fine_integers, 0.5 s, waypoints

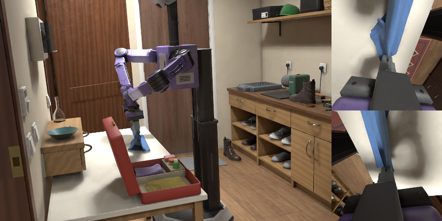R 325 -105 118, -9 0 -100, 100 -5 -9, 3. L 337 150 118, -9 1 -100, -100 5 9, 3. Base. Camera 605 2077 619, -22 -96 -20, -97 24 -7
32453,-10450,11805,-22314,-21235,969,318,33711,15015,11819,21282,-22282,-991,336,0,0,0

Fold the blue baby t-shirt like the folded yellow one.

29112,-10234,13597,-21482,-20441,2426,94,30373,15234,13583,20470,-21434,-2499,128,-17,0,0
